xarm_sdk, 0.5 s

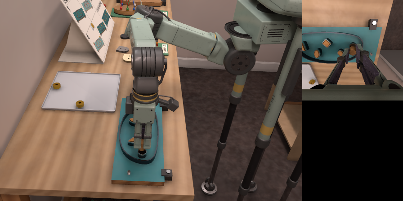R 623 325 80, 0 0 -100, 18 98 0, 18. Base. Camera 740 936 687, -17 -78 -60, -98 17 6
arm.set_servo_cartesian([622.8, 325.2, 79.8, 180.0, 0.2, 169.6])
arm.set_gripper_position(126)
base.move(0.0, 0.0, 0.0)

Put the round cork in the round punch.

arm.set_servo_cartesian([621.2, 326.6, 72.9, 179.9, 0.2, 170.1])
arm.set_gripper_position(58)
base.move(-0.2, 0.0, 0.0)
